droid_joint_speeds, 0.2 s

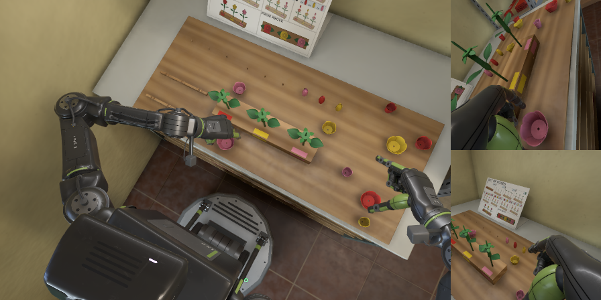R joints 82 88 -66 107 122 -62 9, 419 -318 277, -9 53 -84, 95 30 8, 72, tips 15 -12 123, 16 105 124, 6 44 74, -10 40 66, -22 39 60. L joints 64 54 -81 129 54 -56 28, 382 99 51, 0 0 -100, -64 77 0, 50, tips 15 -3 124, 15 -91 125, 7 -44 74, -10 -40 66, -22 -39 60. Torso joints 381. Base. Camera 232 -142 1017, 12 22 -97, 49 -86 -14

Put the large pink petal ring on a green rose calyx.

[0.00, 0.00, 0.00, 0.00, 0.00, 0.00, 0.00, 0.25, 0.000, 0.000, 0.000, 0.000, 0.000, 0.000, 0.000, 0.000, 0.000, 0.000, 0.000, 0.000, 0.000, 0.000, 0.000, -0.14, -0.05, -0.06, -0.09, -0.17, 0.11, -0.01, 0.48, 0.000, 0.000, 0.000, 0.000, 0.000, 0.000, 0.000, 0.000, 0.000, 0.000, 0.000, 0.000, 0.000, 0.000, 0.000, 0.000, 0.000, 0.000, 0.00]
